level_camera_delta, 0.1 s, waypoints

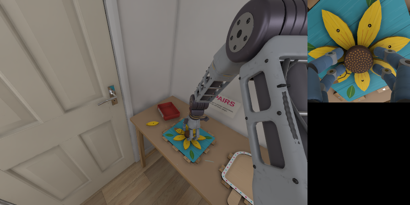R 225 596 462, 0 100 0, 13 0 -99, 54, tips 18 -35 146, 18 35 146, -18 35 146, -18 -35 147. Head 15 37. Camera 634, 0 60 80, 100 0 0

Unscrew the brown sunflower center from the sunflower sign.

R500501501500499500490t500505500i500494500m500494500r500506500 E503500
